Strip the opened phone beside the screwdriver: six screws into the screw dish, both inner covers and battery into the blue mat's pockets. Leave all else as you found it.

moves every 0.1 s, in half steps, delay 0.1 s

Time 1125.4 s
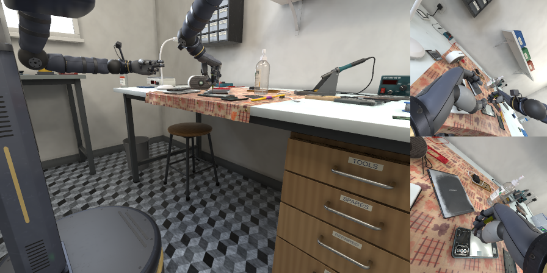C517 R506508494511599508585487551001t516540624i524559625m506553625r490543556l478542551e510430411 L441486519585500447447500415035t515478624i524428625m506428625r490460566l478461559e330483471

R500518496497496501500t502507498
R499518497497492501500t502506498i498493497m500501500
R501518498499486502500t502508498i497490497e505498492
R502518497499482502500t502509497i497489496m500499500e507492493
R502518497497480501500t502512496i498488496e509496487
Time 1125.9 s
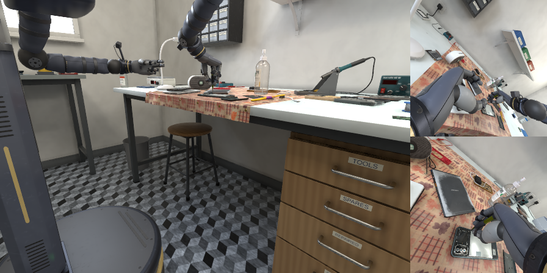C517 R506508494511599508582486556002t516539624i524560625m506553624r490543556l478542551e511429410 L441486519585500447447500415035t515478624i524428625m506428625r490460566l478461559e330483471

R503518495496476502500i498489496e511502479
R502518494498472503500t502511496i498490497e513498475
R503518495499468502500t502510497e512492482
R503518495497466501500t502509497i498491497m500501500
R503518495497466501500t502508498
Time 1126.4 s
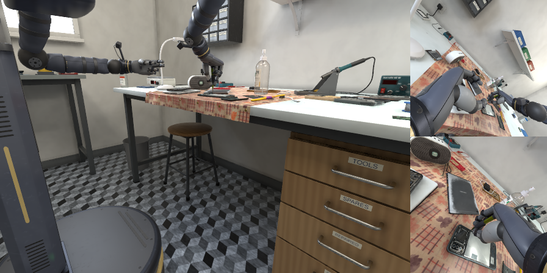C517 R507508494509599510566486574002t516540624i524560625m506553625r490543556l478542551e514425405 L442486519585500447447500415035t515478624i524428625m506428625r490460566l478461559e330483471

R502518497499464502500t501507498i499492497m500501501
R503518495499464502500
R503518495497464501500
R502518497497464501500t502506498i498493498
R502518497497464501500t501505498
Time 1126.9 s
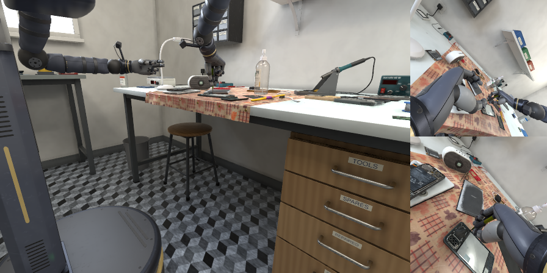C517 R507508493506599513538486591002t515540624i525560625m506554625r490543556l478542551e517422400 L442486519585500447447500415035t515478624i524428625m506428625r490460566l478461559e330483471

R502518497496464502500i498494498m500501500e498474511
R504518498496464502500r499500501l500500501e494474520
R504518498499464502500t501507498i498491497e491474525
R502518497499464502500t502511497i498489497m500499500e488474526
R502518497497464501500t502514495i498488496m500498499r500500499
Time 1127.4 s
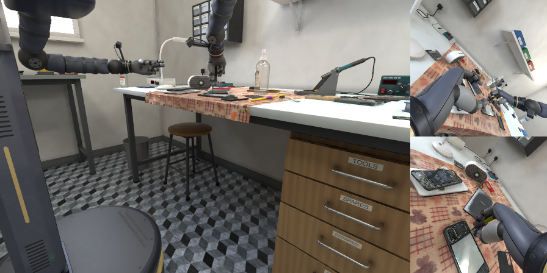C517 R508508494501599514506486599002t515539624i524560625m506553624r490543557l478542551e517414402 L442486519585500447447500415035t515478624i524428625m506428625r490460566l478461559e329483471

R504518498497464501500l501500499
R504518498497464501500t502511496i498491497m501500500r500501499
R503518499498466499500t502509497i498492497e485506526
R501518498498466499500t502508498m500501501e491518518
R502518497497470501500t502507498i498493498m500502501e491518513
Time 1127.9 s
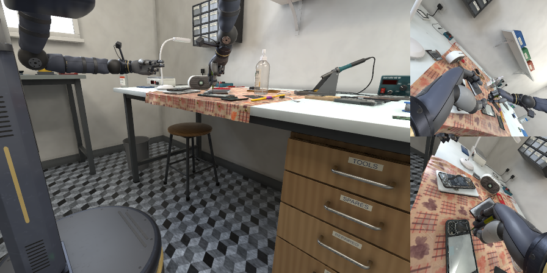C517 R508508494497599513473487595002t515539624i524559625m506553624r490543556l478542551e512408411 L441486520585500447447500415035t515478624i524428625m506428625r490460566l478461559e330483471

R502518497497474501500e494524513
R501518498497478501500t501506498i499493498e495524511
R501518498497480501500t501505499i499494498e494520510
R501518498498484499500r500500501l500500501e496522507 Le499500502
R499518497498488499500t501504499r500499501e498520503
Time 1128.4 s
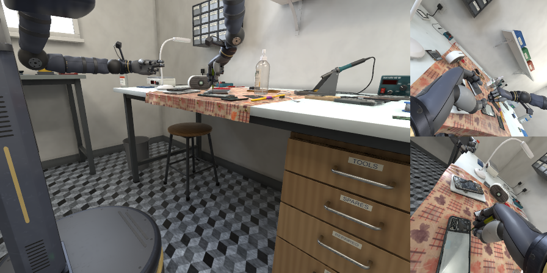C517 R508508494494599512452487587002t516539624i524559626m506554625r490543556l478542551e511411414 L442486519585500447447500415035t515478624i524428625m506428625r490460566l478461559e329483471

R500518496i499495499r500499502l500499502
Rt501503499i499496499m500502501r500499502l501499502
Rt500502499i499497499r500499502l501499502
Rr500499502l501499502
Rr500499503l500499502
Rt501505499i499494498m500501500r500500502
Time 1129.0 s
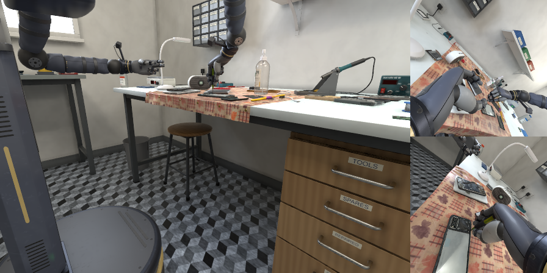C517 R508508494494599511447487584003t515539624i524560626m506554625r490541559l479540554e511412414 L441486519585500447447500415035t515478624i524428625m506428625r490460566l478461559e330483471

Rm501500500r500501500
Rt500502500i500498500m501500500r500500499l500500499
Rt500499500i500501500m500501500
Rt500497500i500503500m499503500
Rt500496500i499504500m500504501
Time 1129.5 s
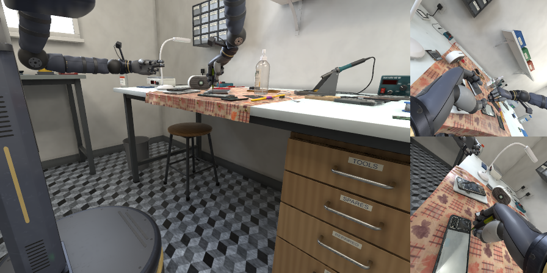C517 R509508494494599511447487584004t515538625i525560626m506554625r490541560l478540554e511412414 L442486519585500447447500415035t515478624i524428625m506428625r490460566l478461559e330483471

Rt500495500i499505500m500505501
Rt500492500i499506500m500511501r500500502l501500502
Ri500502500m500512500r500500503
Rm500507500r500501503
Rt500498500m500501500r500500502l500500502
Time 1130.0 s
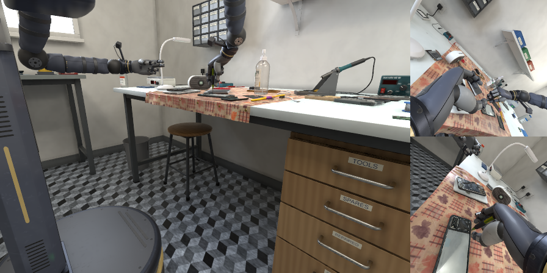C517 R508508494494599511447487584021t515530625i524567626m506565625r490541562l479539556e511412414 L441486519585500447447500415035t515478624i524428625m506428625r490460566l478461559e330483471

R502518497497502501500r500500502
R499518497498518503500r500500502l500500502
R496518495500538504500r500500502
R494518494501560503500l500500502
R496518495499574502500r500499501
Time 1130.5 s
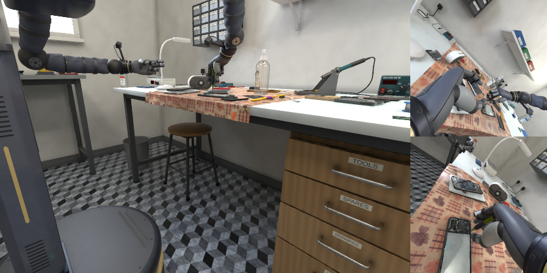C517 R508508494493599513460486591023t515528624i524566626m506566625r490541565l478539558e512411411 L441486520585500447447500415035t515478624i524428625m506428625r490460566l478461559e330483471

R494518494497580501500l501500501
R494518494498582499500e516548465
R496518495498584499500e505556482
R497518498499584502500e491554511
R497518498497584501500
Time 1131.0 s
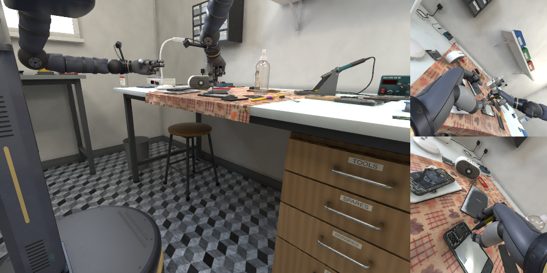C517 R507508494503599515532485593023t515528624i524566626m506566625r490540566l479539560e517417402 L442486519585500447447500415035t515478624i524428625m506428625r490460566l478461559e330483471

R496518500497584501500
R496518502497584501500e458542561
R497518501497582501500e451538566
R497518501497582501500e443540566
R496516502497582501500
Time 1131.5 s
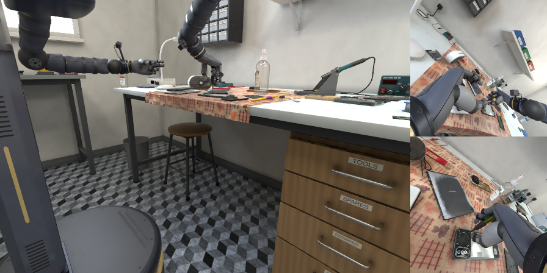C517 R507508494512599509589485543023t515528624i524566626m506566625r490540566l479539560e509427414 L442486519585500447447500415035t515478624i524428625m506428625r490460566l478461559e329483471

R496516502497568501500
R497518501497550501500
R499518497499528502500
hold
hold
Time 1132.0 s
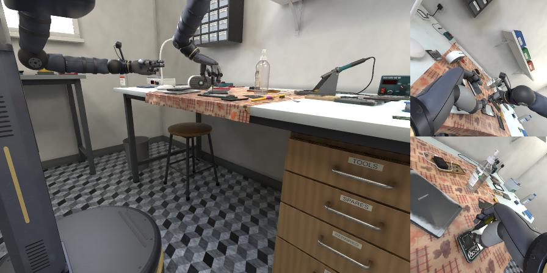C517 R506508495515599502598485491023t515528624i524566626m506566625r490540566l479539560e497434425 L441486520585500447447500415035t515478624i524428625m506428625r490460566l478461559e329483471

hold
hold
hold
hold
Rt500504500i500494500m500496500
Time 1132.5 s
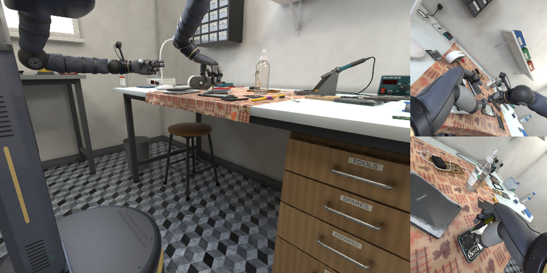C517 R506508495515599502598485490023t515528624i524566626m506566625r490540566l479539560e497434425 L441486519585500447447500415035t515478624i524428625m506428625r490460566l478461559e329483471

Rt500505500i500493500m500495500
Rt500505500i500493500m500495500
Rt500505500i500494499m500495500
Rt500505500m500495500
Rt500501500m501500500
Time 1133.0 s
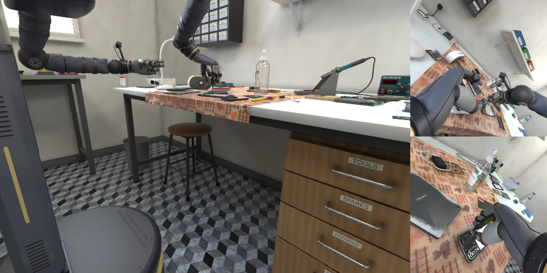C517 R506508495515599502598485490010t515534625i524559626m506560625r490540566l479539560e497434425 L441486519585500447447500415035t515478624i524428625m506428625r490460566l478461559e329483471

Rt500504499i499496499m500499499l500500499
Rt501511495i498492497m500496497r500500497l500500497
Rt502518493i497489496m499492496
Rr500500497
Ri497488496r500500497l501501498
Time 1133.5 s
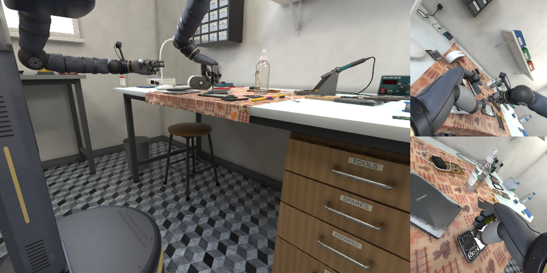C517 R506508495515599502598485490003t515538623i524557625m506556623r490540563l479539557e497434425 L441486520585500447447500415035t515478624i524428625m506428625r490460566l478461559e329483471

R499516497496496502500t502516494l501501498
R499516497496492502500r500500497l501501498
R502516497499488502500i498487495r500500497l500500498
R500516496499484502500
R500516496499478502500t502517493r500501497l500500498
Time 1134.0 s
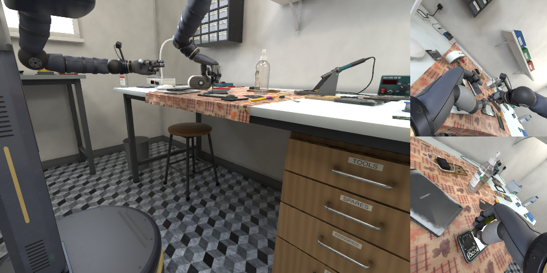C517 R506508495515599502599485497002t515538623i524556626m505555623r490540559l479540554e498434424 L441486520585500447447500415035t515478624i524428625m506428625r490460566l478461559e329483471

R500516496499476502500
R500516496499472502500i497490496m500494497l500501498
R500516496496470502500
R502516494496468502500m500494498r499501499
R502516494499466502500
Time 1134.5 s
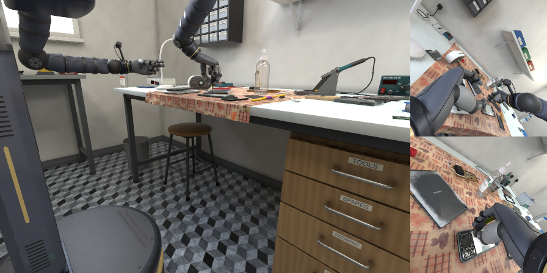C517 R506508495514599505596485522001t514539623i525555625m505555623r490541557l478541551e503432419 L441486519585500447447500415035t515478624i524428625m506428625r490460566l478461559e330483471

R502516494499464502500
R502516494499464502500
R503516495499464502500e521488475
R503516495497464501500
R502516494497466501500
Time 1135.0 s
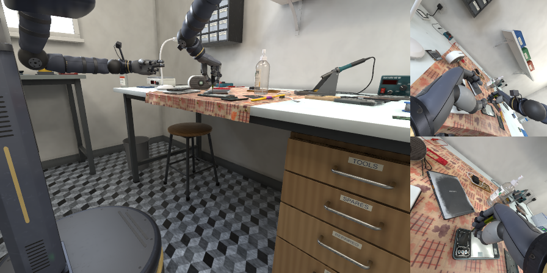C517 R506508494512599510584485553001t514539623i525555625m505555624r490542556l478541551e510428412 L442486519585500447447500415035t515478624i524428625m506428625r490460566l478461559e329483471

R503516495499466502500
R503516495499464502500
R503516495499464502500
R503516495497464501500e512486482
R503516495497466501500
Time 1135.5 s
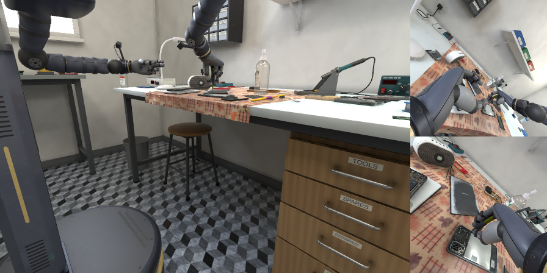C517 R507508494508599513562485577001t514539623i525555625m505555624r490542556l478541551e515425404 L442486519585500447447500415035t515478624i524428625m506428625r490460566l478461559e329483471

R503516495499466502500t503516494r500501499
R503516495499464502500
R505516496497464501500
R505516496497466501500
R505516496497466501500
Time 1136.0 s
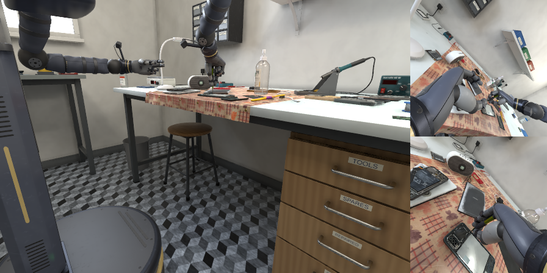C517 R507508494504599515533485593001t514538623i525555625m505555624r490543556l478541551e517420400 L442486519585500447447500415035t515478624i524428625m506428625r490460566l478461559e329483471

R504518498497464501500
R504518498499464502500
R505518496499466502500
R504518498497466501500t502515495i497491497m500495498
R504518498497464501500
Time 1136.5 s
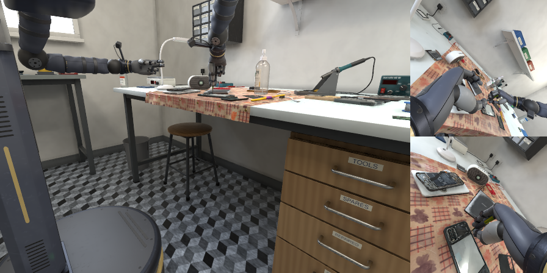C517 R507508494498599515502485599001t514538623i525555625m505555624r490543556l478541551e517414402 L442486519585500447447500415035t515478624i524428625m506428625r490460566l478461559e329483471

R504518498498464499500
R504516498498466499500t502514495i497492497m500496498
R504516498497466501500t502512495i498492497m501497498e489508521
R504516498497468501500t502511496i498493497m501498499e493518515
R504516498498472499500t502510496e494524510 Le500498500
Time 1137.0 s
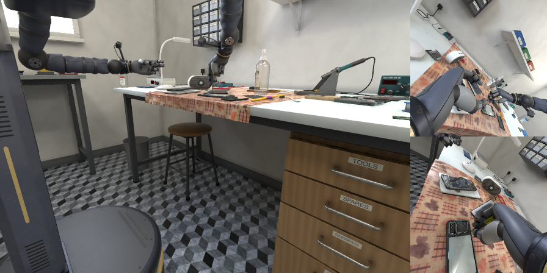C517 R508508494494599514470485594002t514538624i524555626m506555624r490543556l478541551e513410409 L442486519585500447447500415035t515478624i524428625m506428625r490460566l478461559e329483471

R504518498498474499500t502512496i498492497m500496499e495526508
R501516498497478501500t502515495i497491497m500495498e495526508 Le503502495
R501516498497480501500t502517494i497490496m500494497
R501518498500484500500t502516494
R502518497500488500500t502515495m499495498
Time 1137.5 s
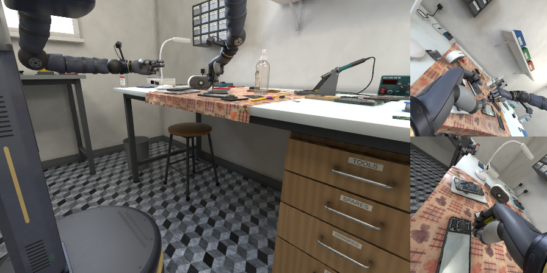C517 R508508494491599512450485586002t515538624i524556626m506555624r490543556l478541551e512414411 L442486519585500447447500415035t515478624i524428625m506428625r490460566l478461559e330483471

Rt502514495i498491497
hold
Rt501513495m500496498
Rt501512496
Rt501511496i497492497m501497499
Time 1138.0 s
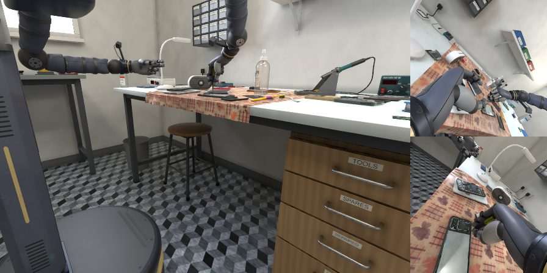C517 R508508494490599512447485584002t515538624i525555626m505555624r490543556l478541551e512415412 L441486519585500447447500415035t515478624i524428625m506428625r490460566l478461559e330483471

Rt501510497
Rt501507498i498495498m500498499
Rt500503499i500498499m499499499
Rt500499500i501500500m499501500
Rt500498500i500502500m500502500
Rt500497500i500503500m500504500
Rt500496500i500504500m500505500
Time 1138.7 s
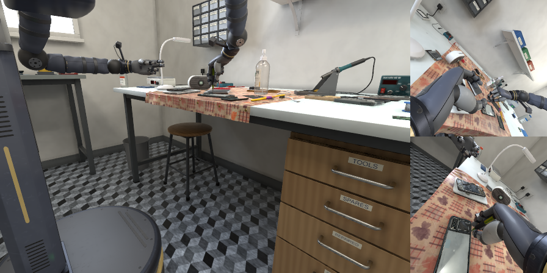C517 R508508494490599512447485584005t515536624i526557626m505556624r490543556l478541551e512415412 L442486519585500447447500415035t515478624i524428625m506428625r490460566l478461559e330483471

Rt500492500i500510499m500510501r500500503l500500503
Rt500494500i499508499m501506501r500499503l500499503
Ri498505500m501504501r500498507l501498506
Rr500499503
R499518497498502499500i499499500l500500503e503512492
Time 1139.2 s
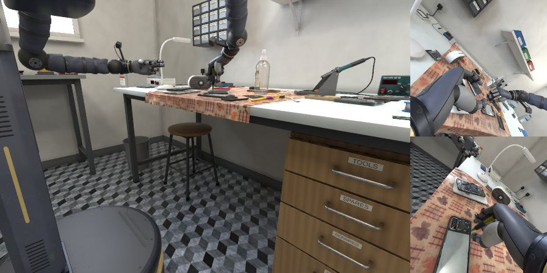C517 R508508494491599512447485584022t514529624i524567625m506565625r490541560l478540555e512415412 L442486519585500447447500415035t515478624i524428625m506428625r490460566l478461559e330483471

R499518494497518501500i500499500r500500502l500500502e512510477
R497518493499538502500
R496516495499560502500
R496516495499576502500r500500502l501500501
R496518495498582499500r500500502
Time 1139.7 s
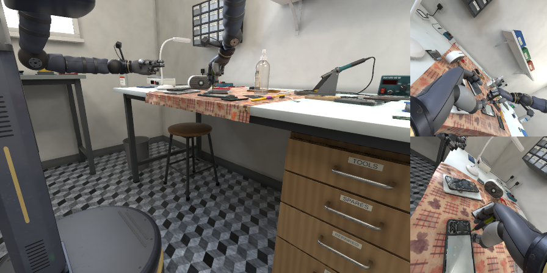C517 R508508494493599514473484595022t514528624i524566626m506565625r490541563l478539559e515413406 L442486519585500447447500415035t515478624i524428625m506428625r490460566l478461559e330483471

R495518497497582501500
R495516497497582501500r500499501e503552488
R495518497497582501500e497566498
R497518493497584501500e482554524
R494518498497584501500e469544549
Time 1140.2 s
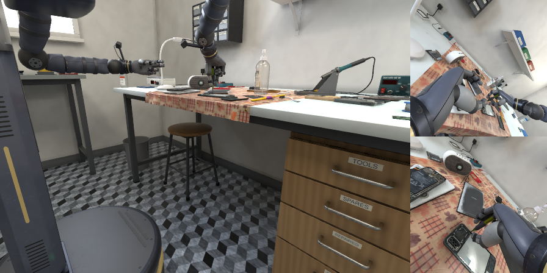C517 R507508494505599515547484587022t514528624i524566626m506565625r490540566l479539559e516419403 L442486519585500447447500415035t515478624i524428625m506428625r490460566l478461559e330483471

R493516503497582501500e461560549
R496516502497582501500
R500518500497584501500
R498518499497582501500
R496518500497568501500
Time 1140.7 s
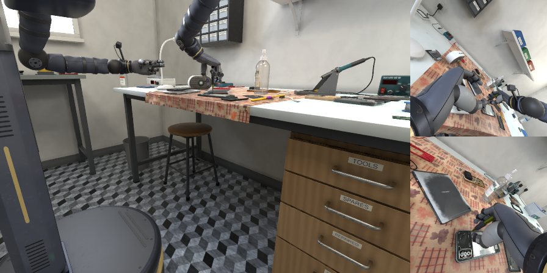C517 R507508495514599508595485528022t514528624i524566626m506565625r490540566l479539559e506431416 L442486519585500447447500415035t515478624i524428625m506428625r490460566l478461559e330483471

R497518501497550501500e452522541
R498516499497528501500
hold
R502518497499502502500
hold
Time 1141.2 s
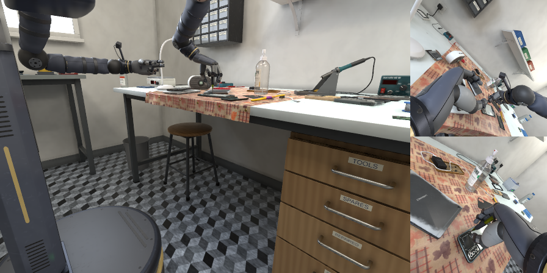C517 R506508495516599501598484490022t514528624i524566626m506565625r490540566l479539559e496436425 L441486520585500447447500415035t515478624i524428625m506428625r490460566l478461559e330483471

R499516497
hold
hold
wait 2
Rt501504500i500495500m500495500
hold
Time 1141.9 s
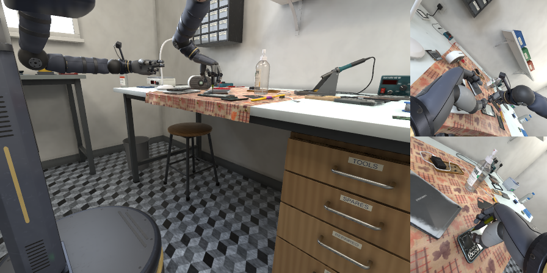C517 R506508495516599502598484490022t514528624i524566626m506565625r490540566l479539559e496436425 L442486519585500447447500415035t515478624i524428625m506428625r490460566l478461559e330483471

Ri500494500m500495500
Rt500503500i500494500m500495500
Rt500503500i500495500m500495500
hold
Rt500503500i500499499
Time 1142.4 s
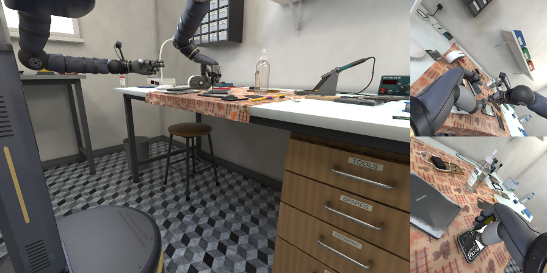C517 R506508495516599502598484490009t515534624i524558626m506557626r490540566l479539559e496436425 L442486519585500447447500415035t515478624i524428625m506428625r490460566l478461559e330483471

Rt500503500m500500499
Rt500503499i499495499m500497499
Rt501510497i498491498m500494498r500501498l500500498
Rt502516494i497488496m499490496r500500497
Rt502517493m499491495r500500497l501500497
R499516497499498502500t502517494i498488496m499491496r500500497
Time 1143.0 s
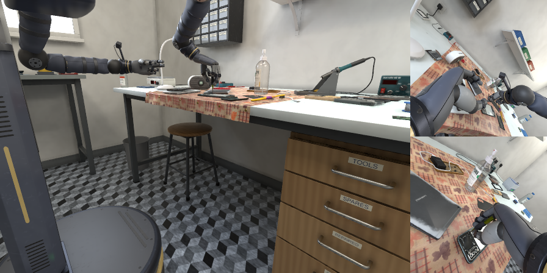C517 R507508495516599502598484490003t515537624i524556626m506554625r490540564l479540558e496436425 L442486519585500447447500415035t515478624i524428625m506428625r490460566l478461559e330483471

R498516499499494502500r500500497l501500498
R500516500498488503500m500493497r500500497l500500498
R501516498498484503500t501515494m500494497r500500497l500500498
R501516498499482502500t501512496i497492497m500495498l500500498
R499516497499478502500t501509497i497493497m500496498r500501497l500501498
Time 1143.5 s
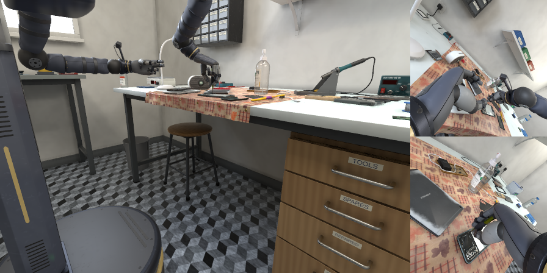C517 R506508495515599503599485499001t515538624i525555626m505553624r490540559l479540554e498435423 L442486519585500447447500415035t515478624i524428625m506428625r490460566l478461559e330483471

R500516496499474502500t501507498i498494498m500497499l500501498
R500516496499470502500t500506498i498494498m501498499
R500516496499468502500t500505498r499501499l500501499e523488479
R500516496499466502500i498494498r499502500
R499516497499464502500t499505498m500499499
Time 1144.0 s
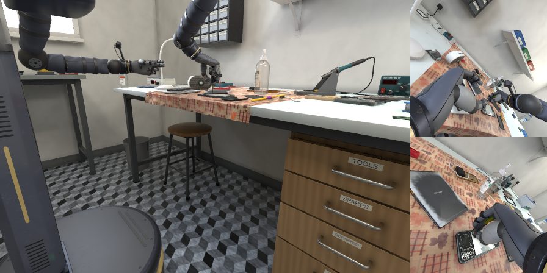C517 R507508495515599507595484525003t516537624i524556626m506553625r490541557l478541552e504432418 L442486519585500447447500415035t515478624i524428625m506428625r490460566l478461559e330483471

R499516497499464502500t500507498m500498499
R499516494498464503500t500510497i498492497m500496498r500501499
R500516496498464503500t500513496i498491497m500495498
R500516496499464502500e518490476
R499516494499466502500t500512496
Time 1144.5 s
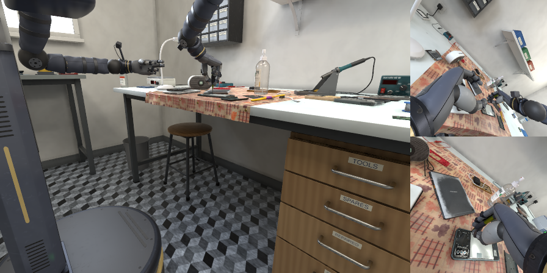C517 R507508494512599511582484555002t516537624i524556626m506553624r490543556l478541551e511429410 L442486519585500447447500415035t515478624i524428625m506428625r490460566l478461559e330483471

R500516496499464502500t500510497i498492497m500496498l500500499
R500516496499464502500t500508497i498493497
R500516496499464502500t500507498m500497499
R500516496498464503500t499506498i498494498m500498499e510490485
R499516497496464502500
